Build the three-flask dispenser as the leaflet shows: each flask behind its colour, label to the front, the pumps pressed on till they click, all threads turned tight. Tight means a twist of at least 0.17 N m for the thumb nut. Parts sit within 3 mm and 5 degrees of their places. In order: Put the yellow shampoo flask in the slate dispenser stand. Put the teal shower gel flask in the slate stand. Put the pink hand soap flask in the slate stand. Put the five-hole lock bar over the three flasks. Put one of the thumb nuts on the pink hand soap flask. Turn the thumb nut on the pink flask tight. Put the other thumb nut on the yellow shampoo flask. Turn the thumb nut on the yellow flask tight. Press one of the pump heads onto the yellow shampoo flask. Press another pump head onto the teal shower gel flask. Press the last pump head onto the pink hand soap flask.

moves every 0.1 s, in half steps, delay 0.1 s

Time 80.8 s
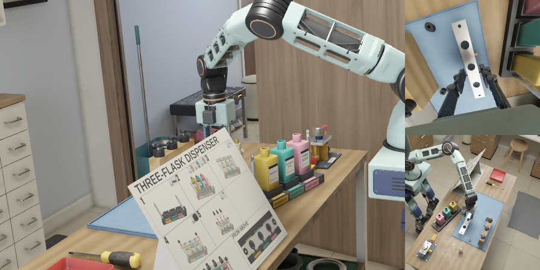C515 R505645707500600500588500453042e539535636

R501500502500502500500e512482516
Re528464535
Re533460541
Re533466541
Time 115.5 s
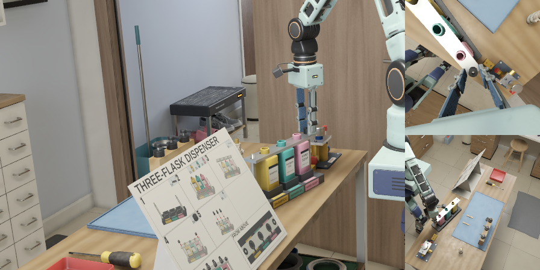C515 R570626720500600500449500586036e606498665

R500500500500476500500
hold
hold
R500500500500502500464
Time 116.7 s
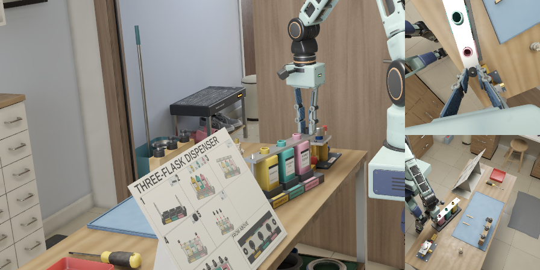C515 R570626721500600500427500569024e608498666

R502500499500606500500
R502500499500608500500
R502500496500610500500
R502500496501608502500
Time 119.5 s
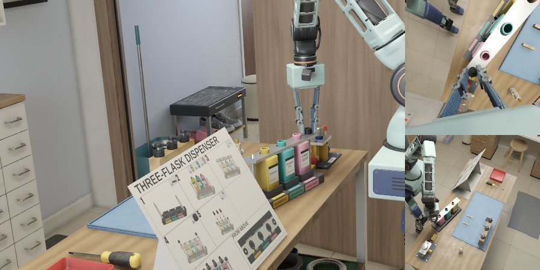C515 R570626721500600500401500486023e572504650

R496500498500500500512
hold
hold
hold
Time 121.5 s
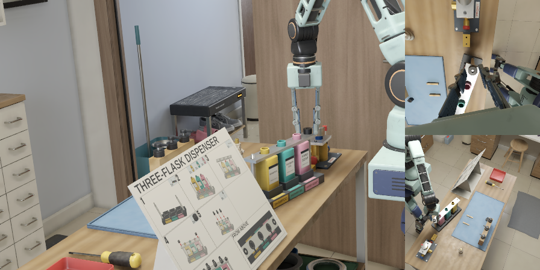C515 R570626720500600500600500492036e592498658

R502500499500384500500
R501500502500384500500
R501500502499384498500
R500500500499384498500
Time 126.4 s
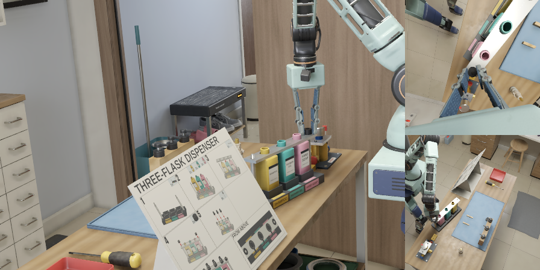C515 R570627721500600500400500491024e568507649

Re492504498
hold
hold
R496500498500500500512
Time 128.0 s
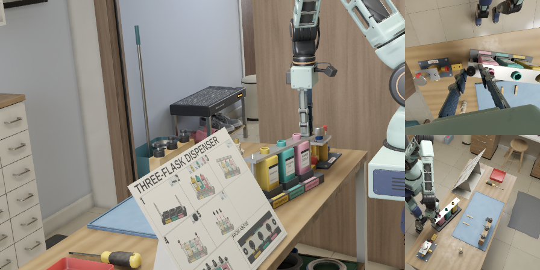C515 R569627721500600500475500403036e577502652

R500500500500384500500
R500500500500384500500
R500500500500388500500
R501500502500388500500
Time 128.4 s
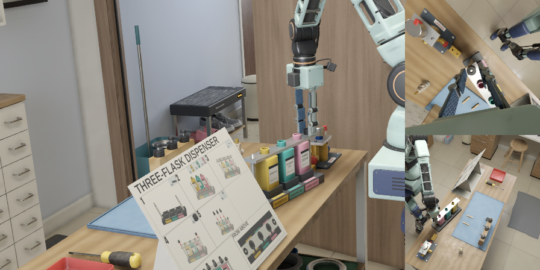C515 R570627720500600500559500419036e584500655

R501500502500386500500
R500500500500386500500
R500500500500386500500
R500500500500388500500
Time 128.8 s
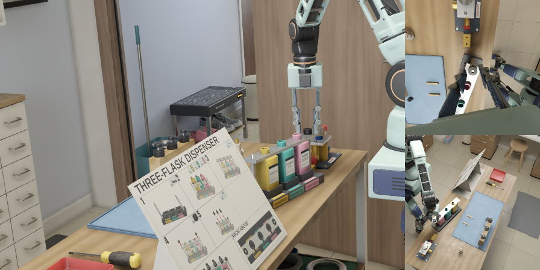C515 R570627720499600500598501483036e590498658

R500500500500386500500
R500500500500386500500
R500500500499386498500
R501500502502386499500
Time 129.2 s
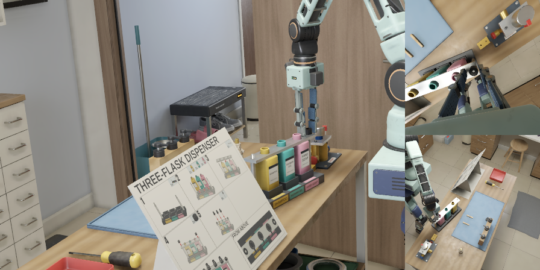C515 R570627720499600500569500572036e595498660

R501500502500386500500
R502500499500386500500
R498502501500386500500
R498500501500394500500
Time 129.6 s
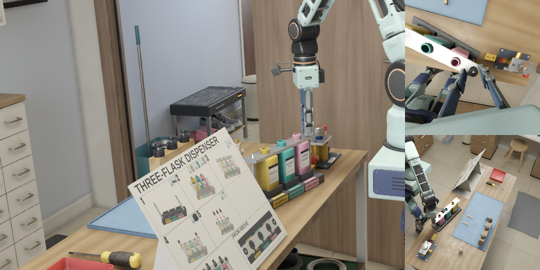C515 R570627720499600500489500599036e600498662

R501500502500434500500
hold
hold
hold
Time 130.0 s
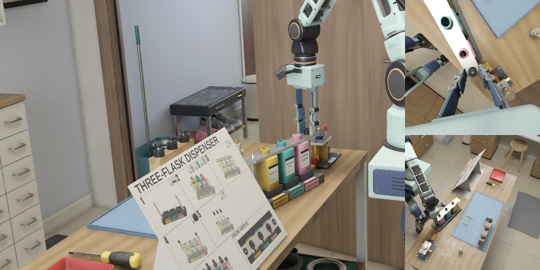C515 R570627721499600500441500581036e603498664

R500500500500500500464
hold
hold
hold
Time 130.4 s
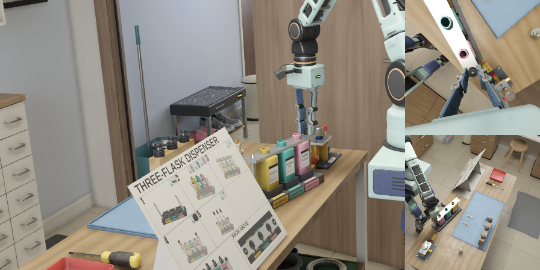C515 R570627721499600500441499581025e603498664

hold
hold
R500500500500526500500
R501500497500574500500
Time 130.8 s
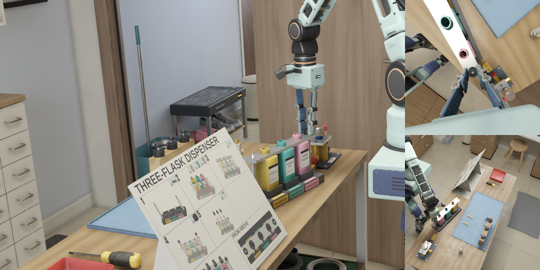C515 R570627721499600500444499583024e603498664

R501500497500604500500
R501500497500614500500
R502500496500616500500
R501500495500618500500
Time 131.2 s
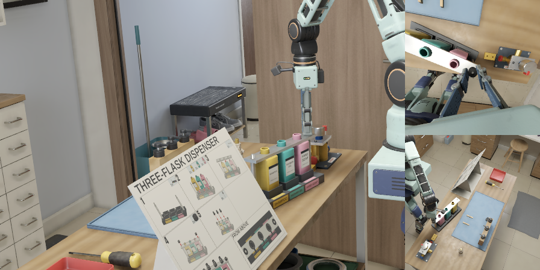C515 R570627721499600501517500599024e599498662

R501500495500616500500
R500500493498616501500
R500502493498616501500
R499500491498616501500
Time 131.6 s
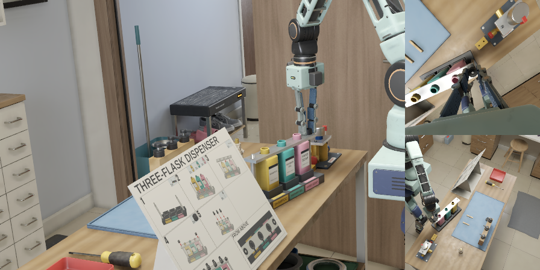C515 R570627721500600501581500558024e594498660

R497502490498614501500
R497502490498616501500
R495502491498616501500
R495502491498616501500
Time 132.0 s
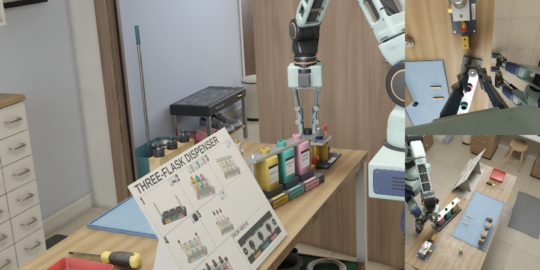C515 R570627721500600501593500464024e589499657

R493502492498618501500
R495502496498616501500
R498502497501618502500
R498502497501620502500
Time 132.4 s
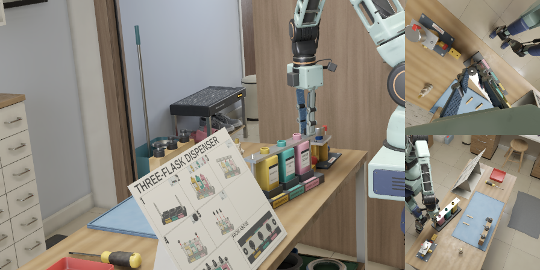C515 R570627721500600500533500406024e582500655

R500502496500618500500
R501502495500618500500
R501502495498620501500
R500502493497618499500
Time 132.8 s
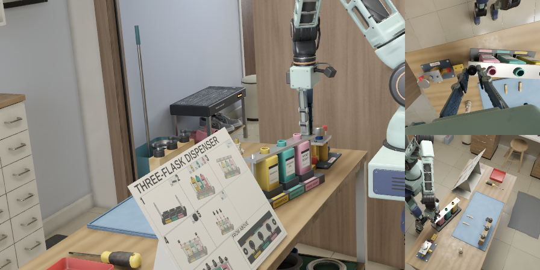C515 R570627721499600501447501415024e575503651

R498504492497618499500
R498504492498620501500
R496504493500592500500e451530480
R494502494498546501500e465524488
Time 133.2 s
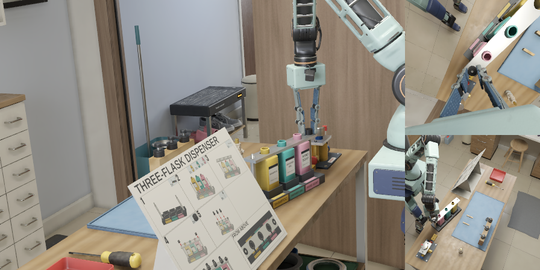C515 R571627721500600501401500484024e567507648

hold
hold
R494502497500500500516
hold
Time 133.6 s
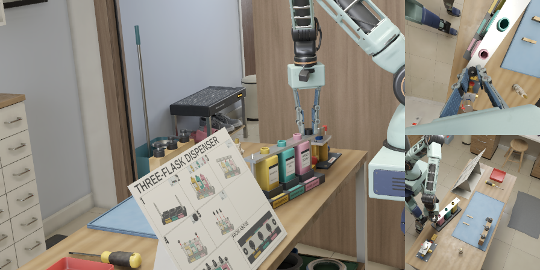C515 R571627721500600501400500496023e562510647

hold
hold
hold
hold
R500504500500450500495
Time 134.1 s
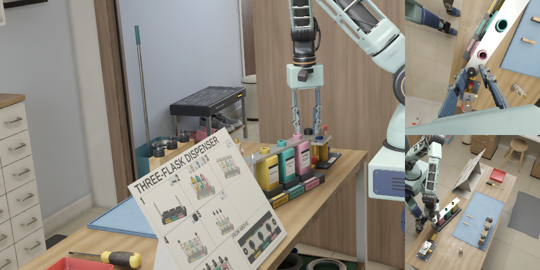C515 R570627721500600501400500496039e562510647

R503504501500402500500
R504504500499386498496
R504504500499384498500
R502504499500384500500
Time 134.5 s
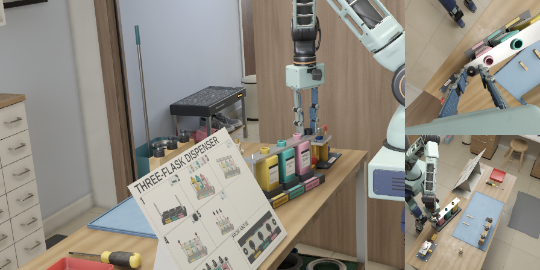C515 R570627721499600500418500442036e568506649

R503504498500382500500
R504504500500384500500
R503504501500386500500
R503504501502384499500
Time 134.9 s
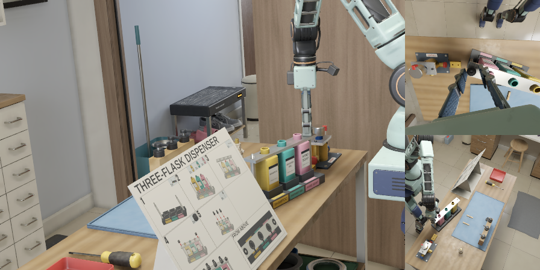C515 R570627721499600500492500400036e577502653

R503504501502392499500
R503502501502434499500
R502502503500478500500
R501502502500496500500
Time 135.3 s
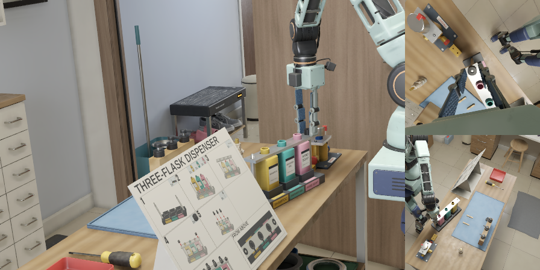C515 R570627720500600500560500420035e583500655

hold
R501502502500500500490
R501502502500500500464
hold
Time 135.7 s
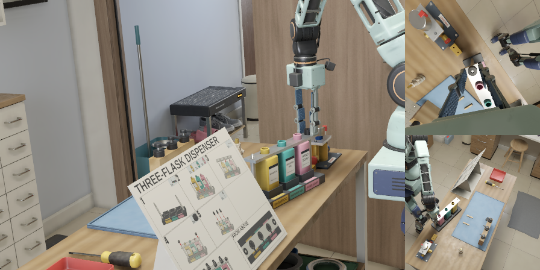C515 R570627721499600500562500421034e583500655

hold
R498502501
hold
R498502501500510500500
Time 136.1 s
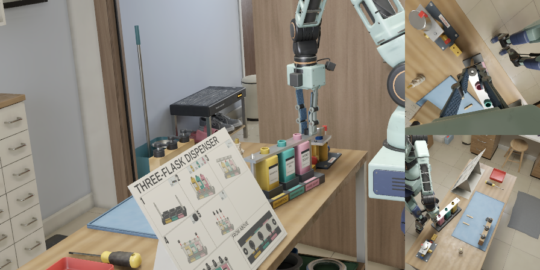C515 R570627721500600500562500421024e583500655

R498502501500550500500
R498502501500594500500
R498502501500614500500
R498502501503618501500
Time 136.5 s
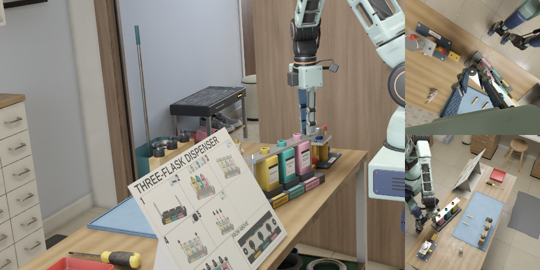C515 R570627721500600500531500405024e580501654

R500502500502618499500
R500502500500616500500
R499502498500618500500
R500502496500616500500
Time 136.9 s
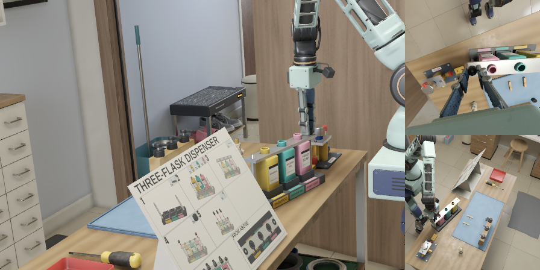C515 R570627721499600500437500422024e573504651

R498502497500618500500
R496502498498608501500
R496502498500566500500
R496502498500526500500
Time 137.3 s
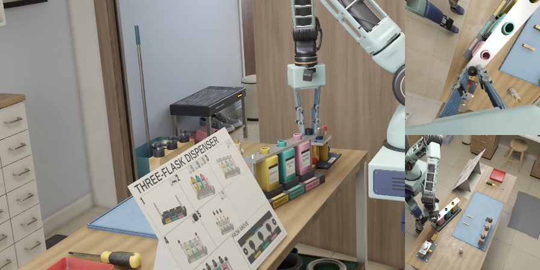C515 R571627721499600500401499484024e564509648

hold
hold
R496502498500500500516
hold
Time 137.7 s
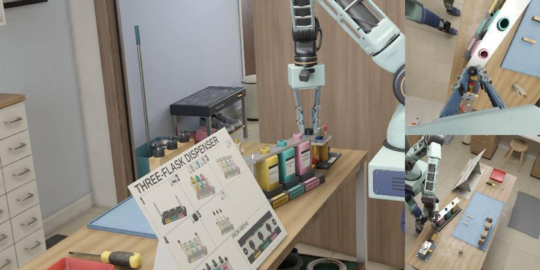C515 R571627721500600501400500496023e563510647

hold
hold
hold
hold
R499492498500498500506e494502494
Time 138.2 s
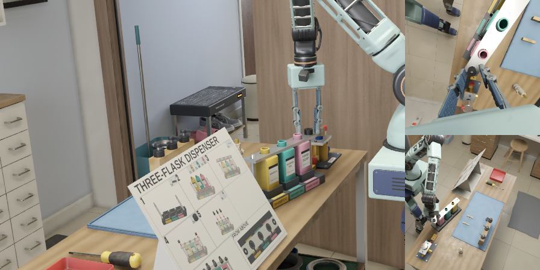C515 R570627721500600501400500496039e563510647

R499480498e493502488
R496466498500490500500e496498481
R495456499500476500500
R487456498499452498500
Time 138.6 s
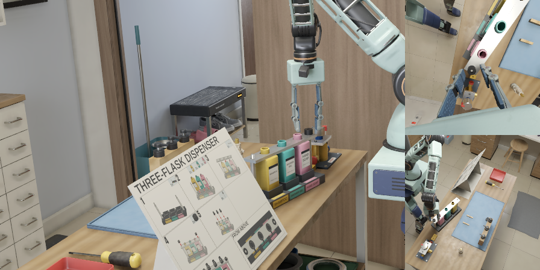C515 R570623721499600501400499493046e562510644

R482464497497430499500
R478474494498418501500
R478476494498414501500
R476474495500410500500e542474501
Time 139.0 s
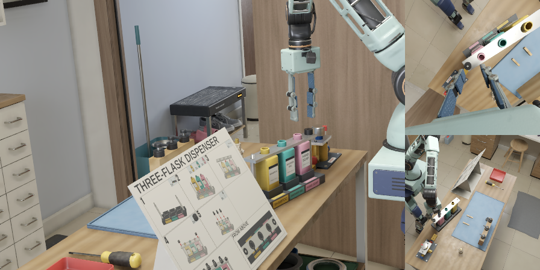C515 R567615720499600500411499455046e568504642

R475476496500410500500
R475478494498410501500
R473480493498410501500
R467486492500410500500
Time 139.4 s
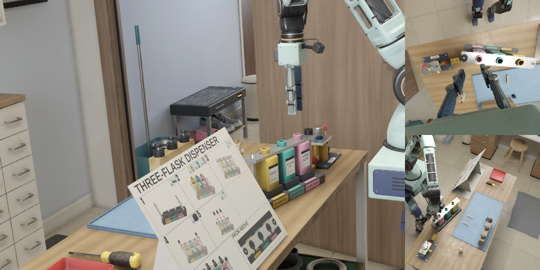C515 R562610719500600499460499408046e576499642

R464494491500412500500
R461498488498410501500
R459500489498410501500
R459500489498410501500
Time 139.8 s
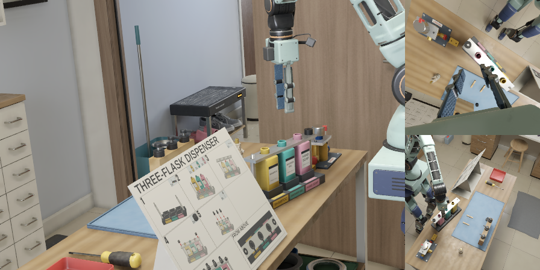C515 R553607716500600499536499407046e580498643

R459500489498410501500
R456500489499410503500
R459500489501412502500
R459500489500410500500
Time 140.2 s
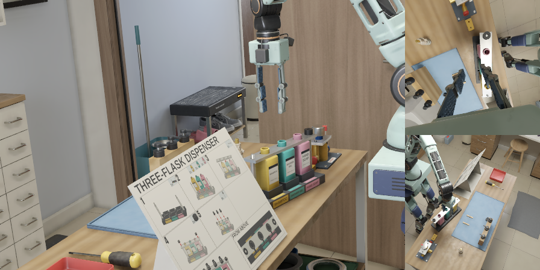C515 R544607714500600499587499451046e580498645

R459500489500410500500
R458502488498410501500
R456502489498410501500
R453508488498412501500
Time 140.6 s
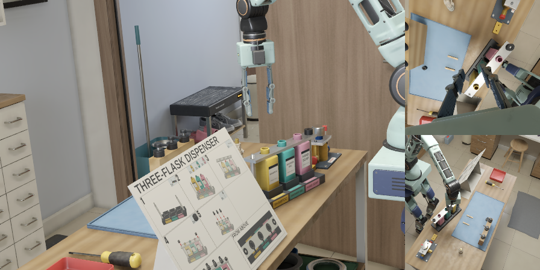C515 R535607711501600499598499519046e579499647

R448516487499412503500
R442530485501410502500
R437538484500410500500
R431544482500410500500
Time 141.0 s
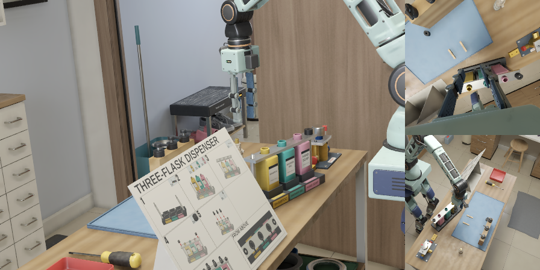C515 R523611708501600499564500577046e576502651

R431546482499410503500
R433544481499412503500
R431544482499412503500
R431546482501410502500
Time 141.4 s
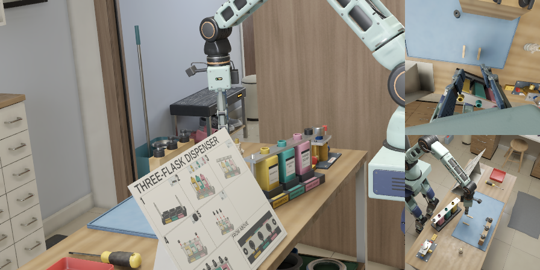C515 R508621704501600499500501600046e568509656

R431546482501410502500
R431544482498410501500e460548519
R431546482498410501500e460552519
R431546482501414502500
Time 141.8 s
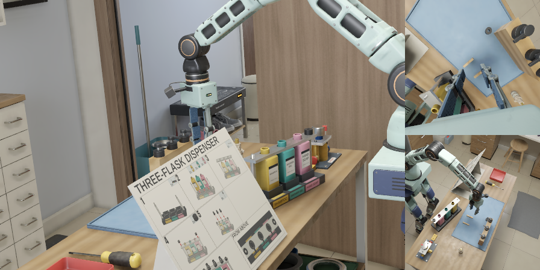C515 R495629701501600499443501582046e560520662

R432544487501416502500
R429542498499430503500
R430538511499448503500
R431532525501464502500
